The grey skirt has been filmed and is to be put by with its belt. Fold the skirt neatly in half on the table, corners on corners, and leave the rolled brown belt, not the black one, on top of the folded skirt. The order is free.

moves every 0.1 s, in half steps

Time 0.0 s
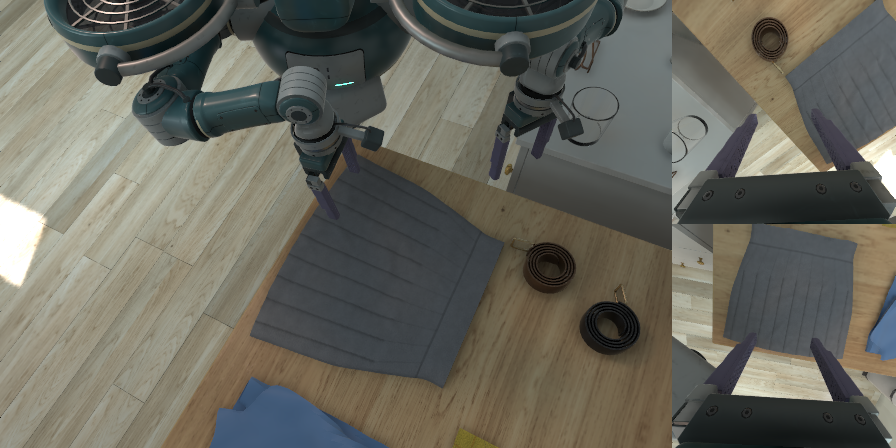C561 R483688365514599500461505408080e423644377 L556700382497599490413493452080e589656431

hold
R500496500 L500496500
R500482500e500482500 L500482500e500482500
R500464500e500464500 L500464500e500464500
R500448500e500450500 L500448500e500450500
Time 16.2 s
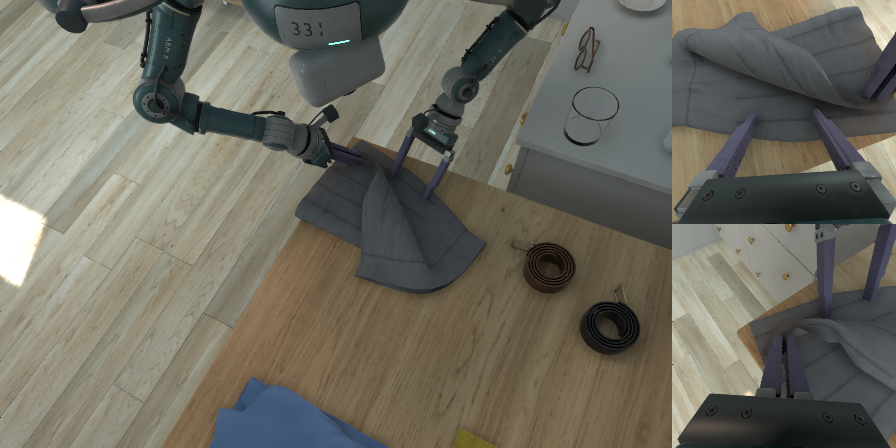C561 R486746422561576523534501406005e401673413 L513748404457579456428500569080e572663453

hold
hold
R501488498
R504472498 L503504499
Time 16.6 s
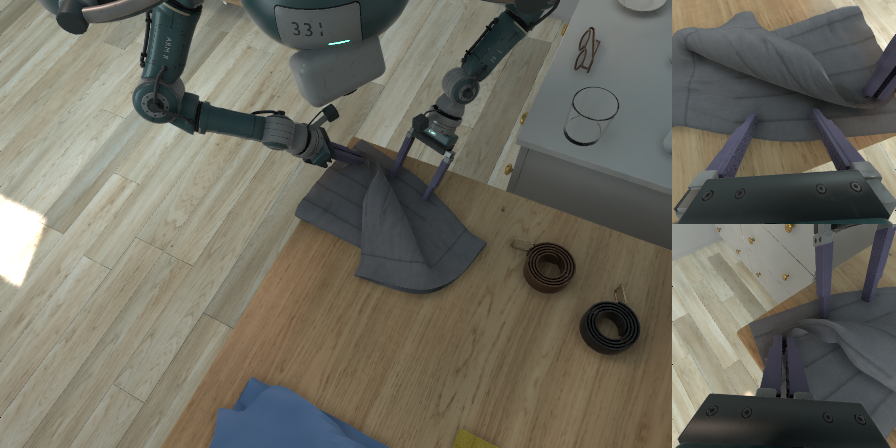C561 R486745422561576523534501406004e401673413 L512748404457579456428500569080e572663453

R504462498 L503504495501496498500
R505462499500500500495e492490493 L505502487501494498500
R504474498e495492493 L508504482501492498500
Re499496495 L509504480498494499500
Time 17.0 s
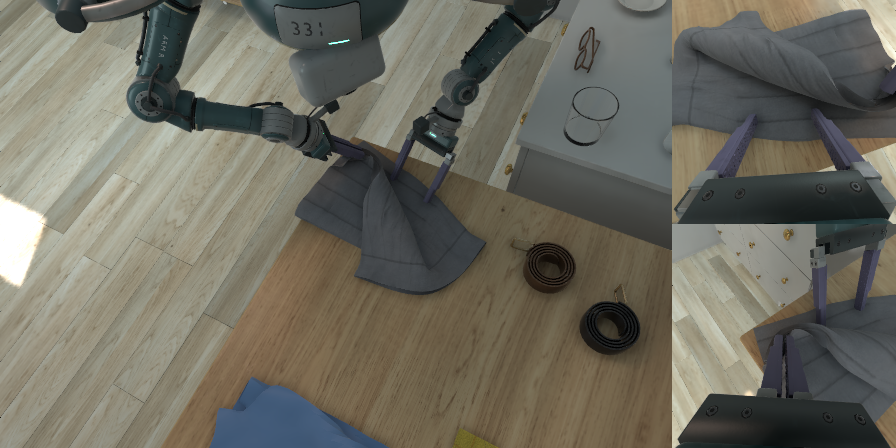C561 R487739422561576523534501406003e400672412 L513748402458579455426499567080e572663452

L508504482500494500500
L508504482501492498500
L509502480501492498500
L509502480501492498500
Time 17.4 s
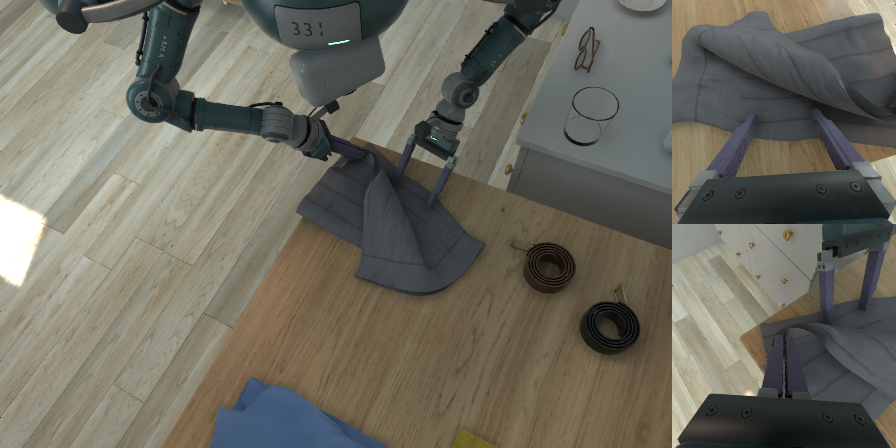C561 R487739422561576523534501406003e400672412 L514748399460579453423499564080e571664452

L509504480500494500500
L509504480498494499500
hold
L505502491501496498500
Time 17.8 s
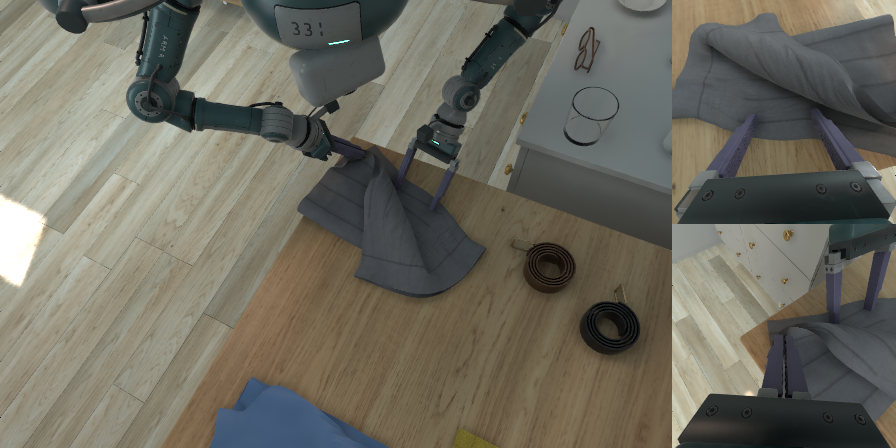C561 R487739422561576523534501406003e400672412 L515748396461578451422500562080e571665451

hold
hold
hold
R500484500500502500500
R501468503500504500500 L503504499
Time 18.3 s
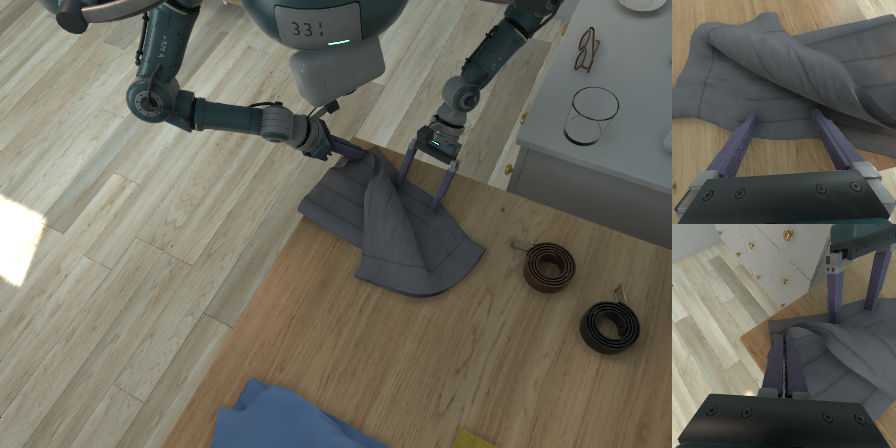C561 R487738422561576522534501406003e399671412 L515748396462579452421500562080e571665451

R501454503500506500500 L499504506500502500500
R501452503500506500500 L497502514500504500500
R501450503 L495504520501506498500
R500450504500504500500 L495504525501508498500
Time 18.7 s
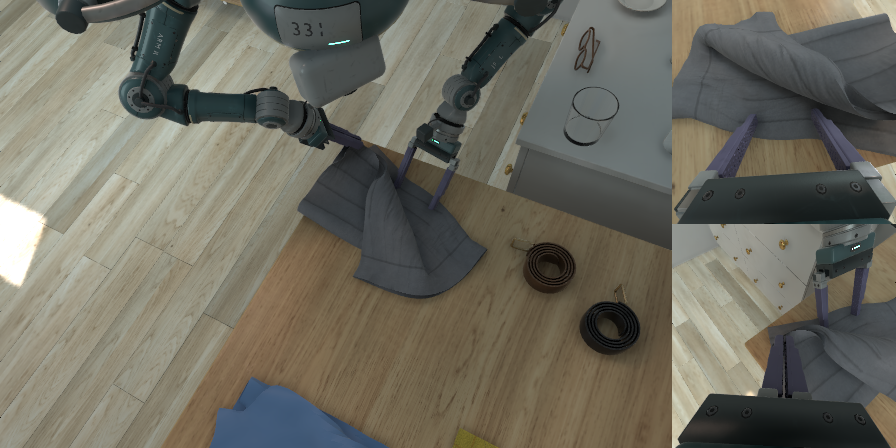C561 R487729422561576520531501405002e396670413 L515748398461579452423500563080e571664451

R501454503500506500500 L494504527501508498500
R501462503 L494504527500508500500
R501476503 L494504527501508498500
L495504525501508498500
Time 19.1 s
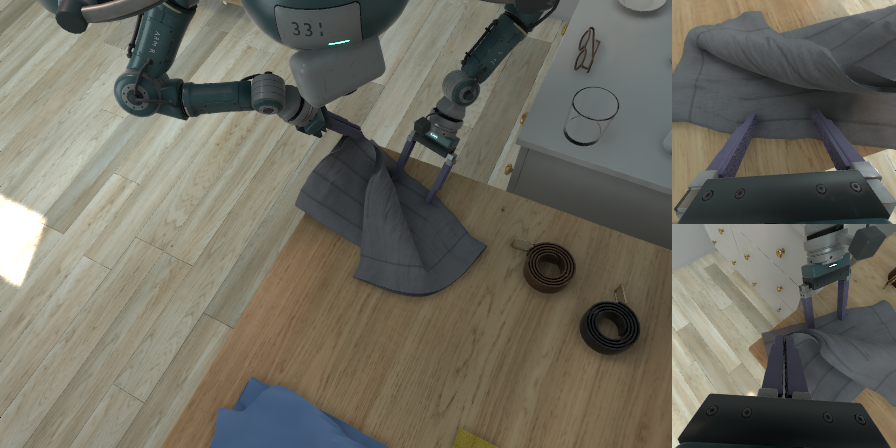C561 R487722422562576518528500404002e395669414 L513748402458578454426500567080e571663453

R499498502 L496504519
hold
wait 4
R501500503
hold
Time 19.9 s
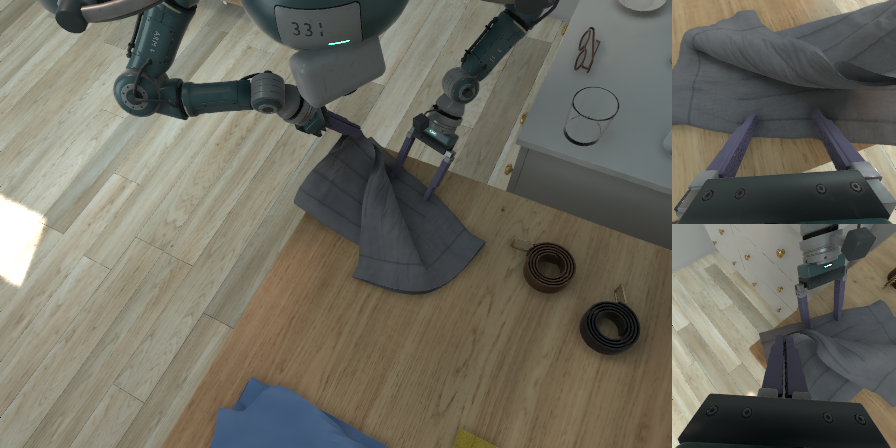C561 R487721422562576518528500404002e395669414 L513748403457578455427500569080e572663453

hold
hold
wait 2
R503516511500506500500
R508534518500512500500
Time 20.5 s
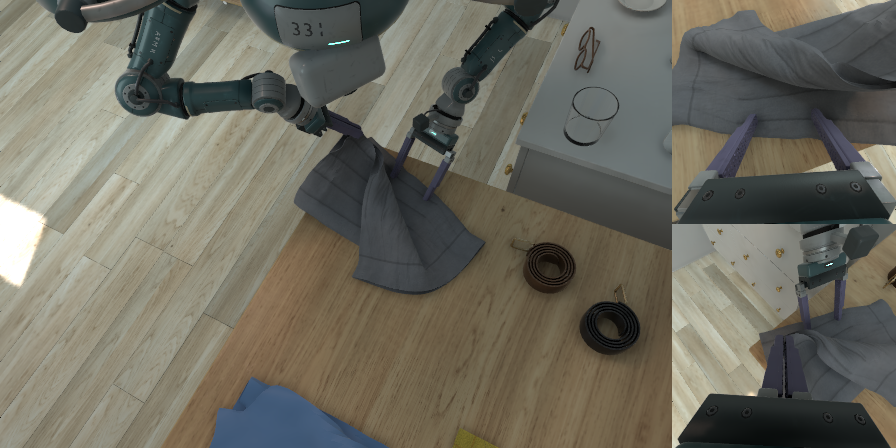C561 R488723424562576517526500403002e395670415 L513748403457578455427500569080e572663453

R514550529500518500500
R514556529500518500500
R514554529500516500500
R512552523500514500500
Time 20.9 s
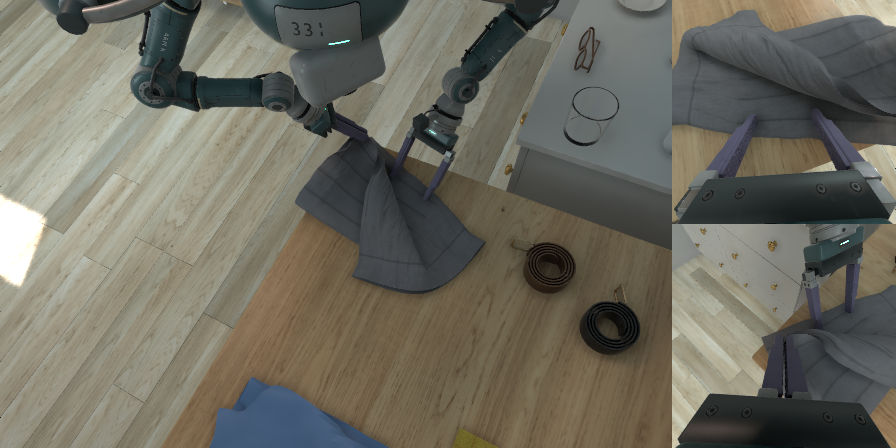C561 R491733429564576510515500401002e398675424 L513748404457579455427500569080e572663453

R513550521500514500500
R513548521500512500500e520520558
R510548519500512500500e523518577
R508542518502510501500e524514583
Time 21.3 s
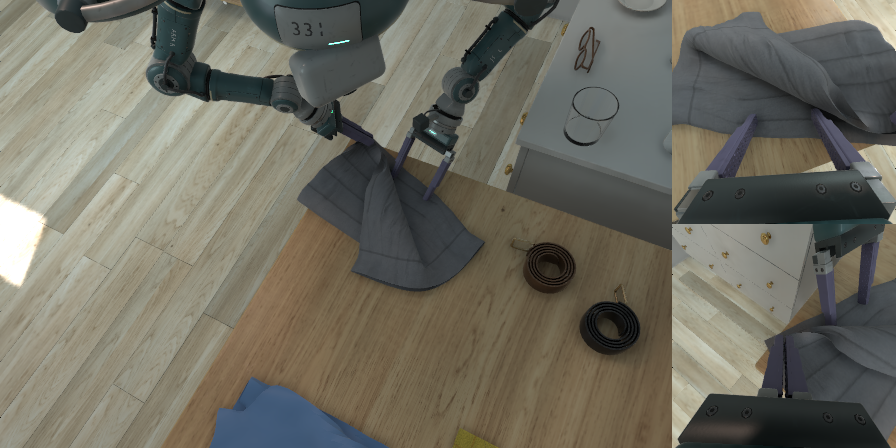C561 R493742432565576505508501400002e402679434 L513748404457579455428500569080e572663453

R502528513501508503500
R501512507
hold
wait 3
R499502502500500500513
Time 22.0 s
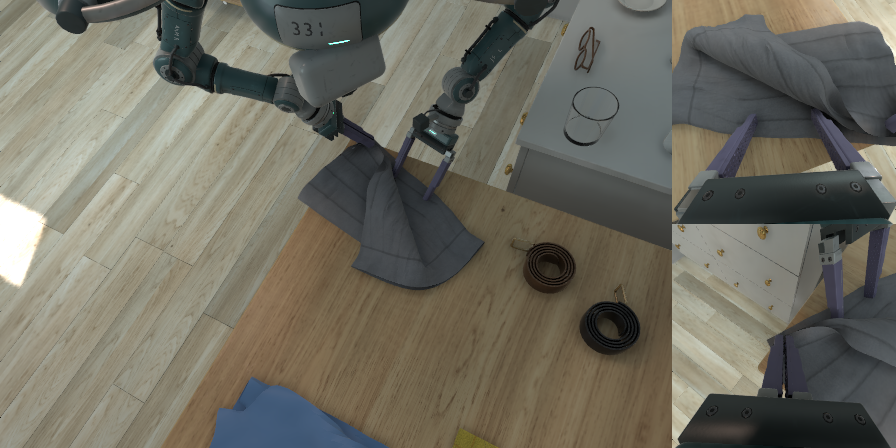C561 R493745433564577504505501400003e404680442 L513748404457579455428500569080e572663453

hold
hold
hold
hold
hold
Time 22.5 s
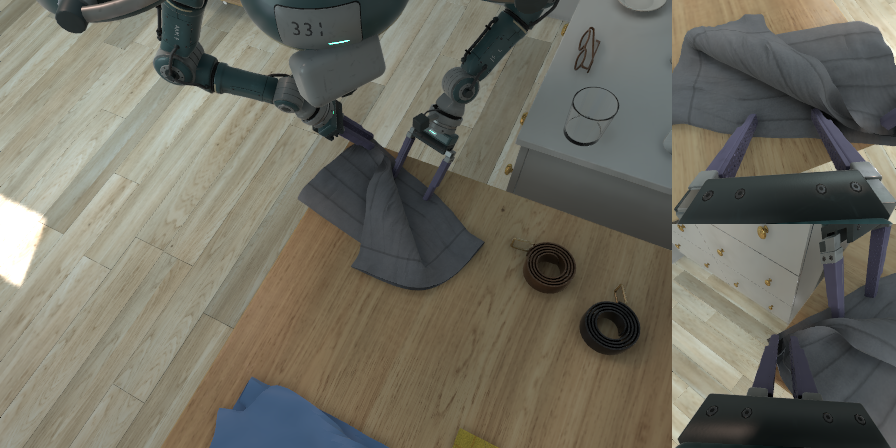C561 R493745433564577504505501400016e404680442 L513748404457579455428500569080e572663453

R500498500500500500514
hold
hold
hold
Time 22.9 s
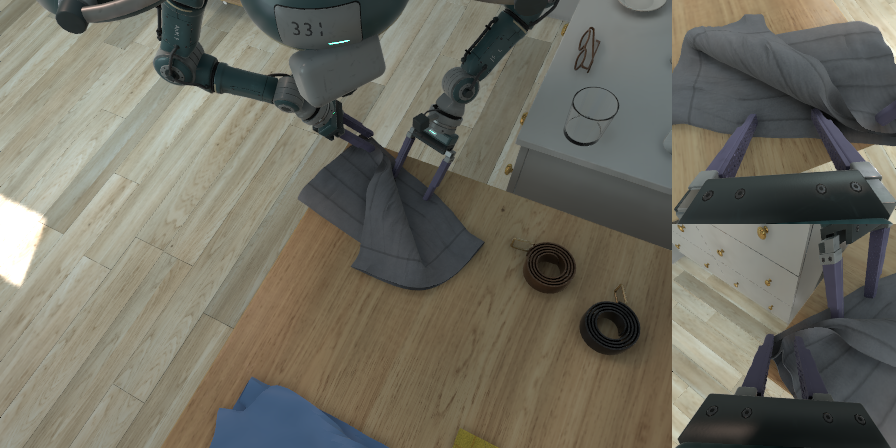C561 R493745433564577504505501400030e404680442 L513748404457579455428500569080e572663453

R500500504500500500514 L502492504501500498493
R499496513e501498526 L505470507
R500490521500500500514e504494546 L504446505500500500490
R500480521e506492559 L500430496499496502500
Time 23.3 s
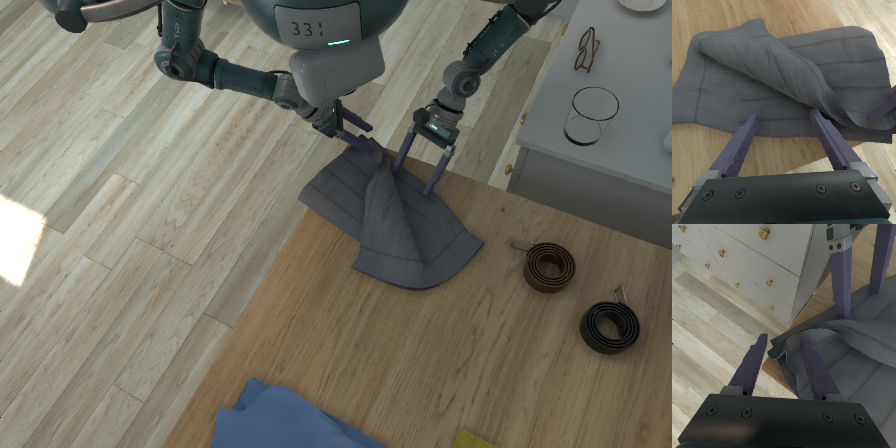C561 R493744435564577504505501400052e404679446 L513743405458579456428500569071e574659453

R497470514e503486559 L489432480496488502493
R490454506500502500500e499482559 L476448461496474502500
R471448495500508500500e482472552 L464464445494464503495
R439458477500520500500e455458539 L457474434493458505500
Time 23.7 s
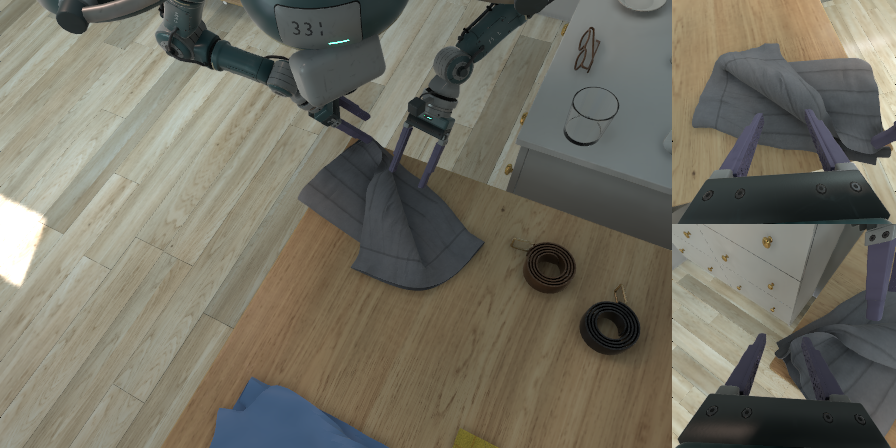C561 R491736437564576503503501400052e403676456 L510733398464577448419501558059e572660456

R412470461500530500500e436444528 L455478430490456506495
R399478451500536500500e435434530 L455482430491456504500
R414484458500530500500e452442528 L464486442494464503500
R449492476e476466518 L479492468496480502500e465532485
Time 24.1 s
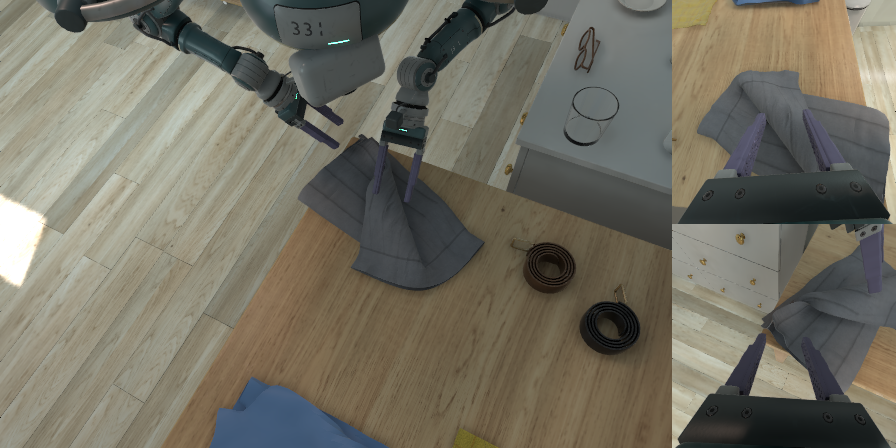C561 R474731429563577490483501401052e392665462 L501729386477573436406500534054e554671461

Re493488508 Le517514462
L503500499e543506449
Le540504447
R482498492500508500500 L493500489499494502497e511514456
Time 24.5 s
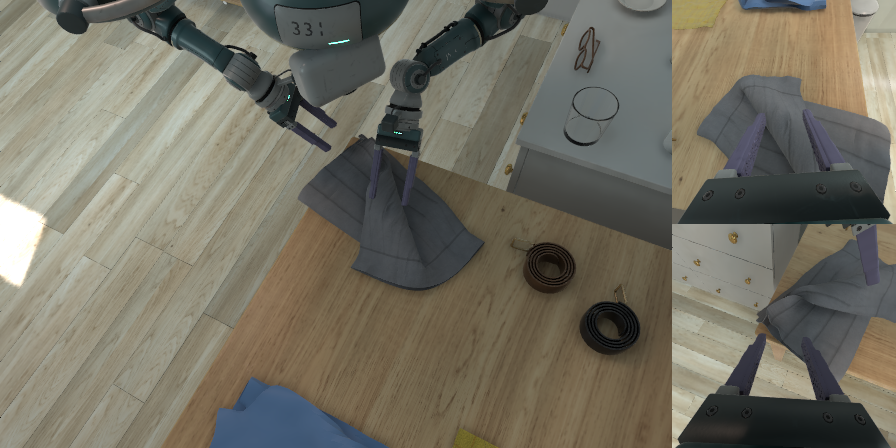C561 R472731428563577488481501402052e391663463 L501728384479573435405500531054e558674453

R446490474500520500500e474462508 L479500465496478500500e459534474
R409484457500530500500 L464500442493464501500
R390482451499534502500 L454504432491458500500
R398484453499534502500 L454506432491458500500
